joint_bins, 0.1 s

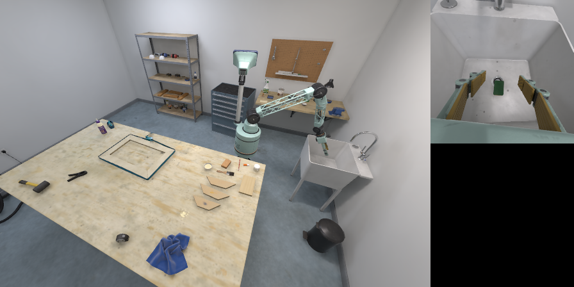R joints 30 58 104 -136 21 -20, 801 -545 863, 33 -48 -81, -83 -56 -1, 100. Torso joints 241. Base. Camera -1012 -1159 2171, 33 68 -66, 90 -44 0

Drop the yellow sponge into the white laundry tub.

128 122 132 134 126 122 145 128 128 128 128
